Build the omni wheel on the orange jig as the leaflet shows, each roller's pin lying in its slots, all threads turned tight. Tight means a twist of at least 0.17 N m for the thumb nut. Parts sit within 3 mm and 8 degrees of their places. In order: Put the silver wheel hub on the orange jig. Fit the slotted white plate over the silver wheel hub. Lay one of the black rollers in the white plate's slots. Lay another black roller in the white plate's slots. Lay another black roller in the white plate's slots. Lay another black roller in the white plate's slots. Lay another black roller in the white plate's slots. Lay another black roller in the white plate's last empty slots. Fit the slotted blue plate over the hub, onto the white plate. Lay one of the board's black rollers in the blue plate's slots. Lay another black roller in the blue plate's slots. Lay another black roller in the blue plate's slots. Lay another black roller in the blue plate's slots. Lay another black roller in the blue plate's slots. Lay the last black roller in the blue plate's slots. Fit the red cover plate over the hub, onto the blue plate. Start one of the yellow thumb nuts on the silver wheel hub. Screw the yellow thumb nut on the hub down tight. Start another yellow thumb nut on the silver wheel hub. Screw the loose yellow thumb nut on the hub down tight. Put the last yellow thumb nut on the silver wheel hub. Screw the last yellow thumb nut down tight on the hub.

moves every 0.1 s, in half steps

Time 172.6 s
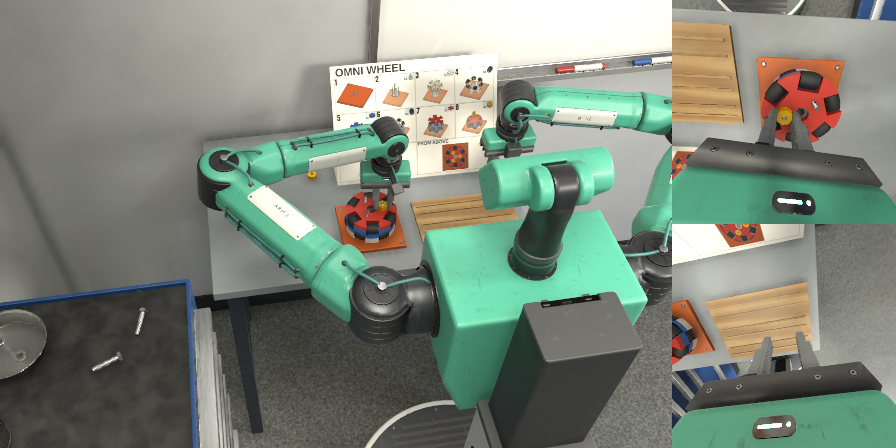C549 R597802550500600500598500518035e690750540 L529818539500600500400500496020e448752496

hold
L499498497500530500500
L499498497500558500500
L499498497500564500500
L499498497502554501500e500496500
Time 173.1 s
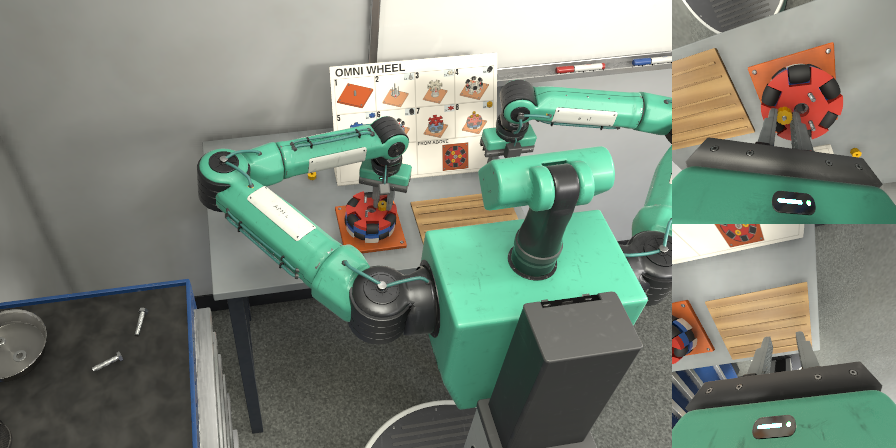C549 R597802550500600500598500518035e690750540 L530818539500600500403500526020e448753496

L499498497500498500500
hold
hold
hold
hold
L500498496500532500500
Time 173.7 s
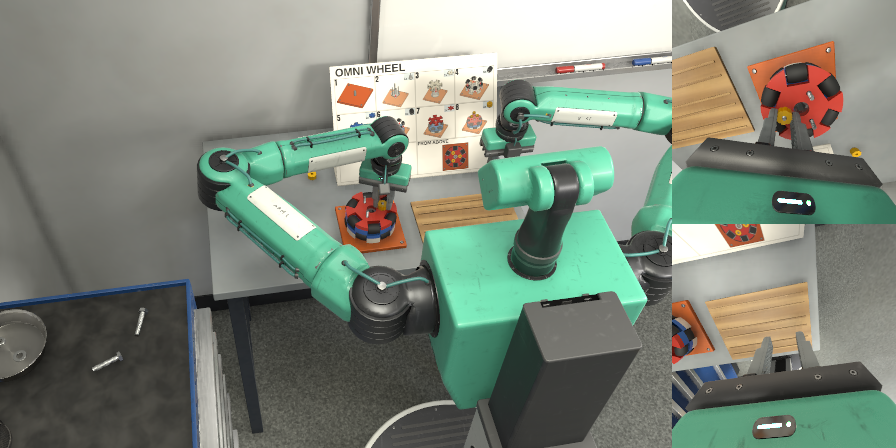C549 R597802550500600500598500518035e690750540 L529818539500600501403500526020e448752496

L500498496500564500500
L499498497500570500500
L498498499500496500500
L498500499
hold
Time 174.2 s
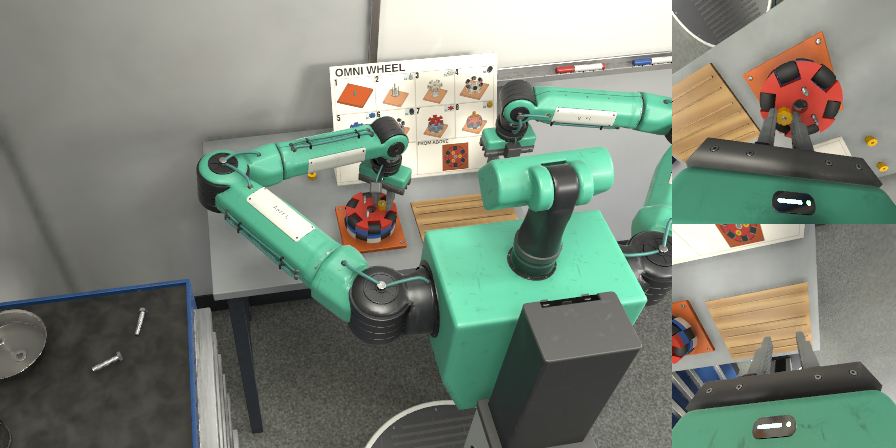C549 R597802550500600500598500518035e690751540 L529817539501600501410500544021e447754496

L501498496500500500500
hold
hold
L501500496500518500500
L501500496500544500500e500494500
L501498498500556500500
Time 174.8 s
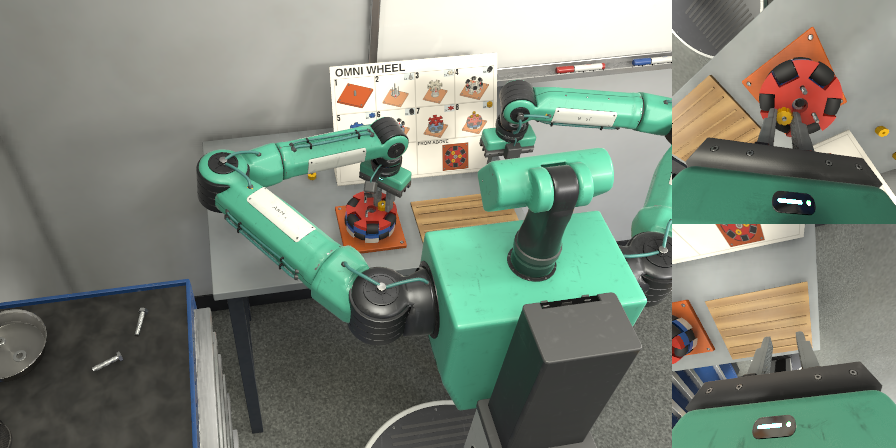C549 R597802549500600500598500518035e690751540 L530818539501600501421500561021e448753496

L500498500500552500500
L498498499500534500500
hold
L498498499502504501500
hold
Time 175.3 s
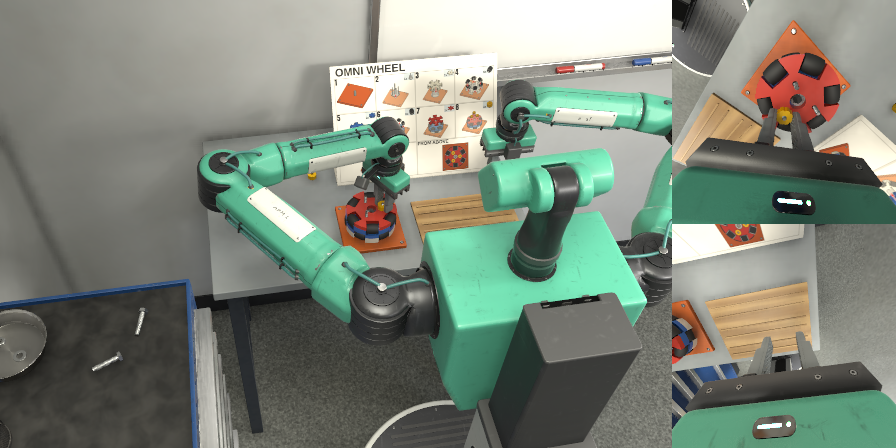C549 R597802550500600500598500518035e690751540 L530818539501600500434500575021e448753496

L498498499500500500510
L498498499500482500506
L498498499500456500500
L499500497500426500500
L501500498500402500500e505496504
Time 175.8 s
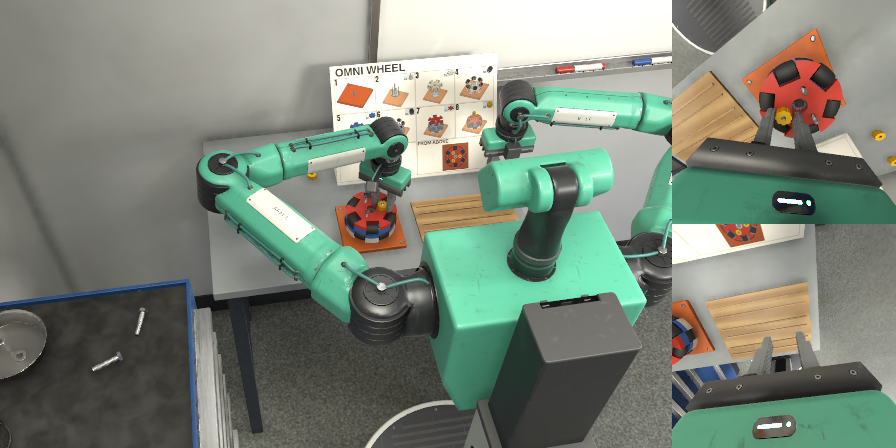C549 R597802550500600500598500518035e690751540 L529818539501600500410501544027e447754496

L501498498499390502500
L501498498499388502500
L501498498500418500500
L501498498502462501500
hold
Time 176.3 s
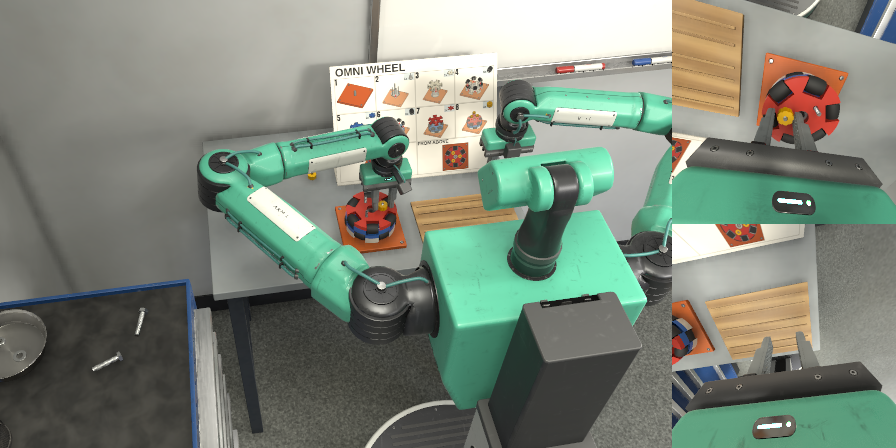C549 R597802550500600500598500518035e690751540 L530818539500600501402500478027e448753496

L501498498500500500500
hold
L501498498500502500482
L499500497500516500500e500496500
L503498499501534498500
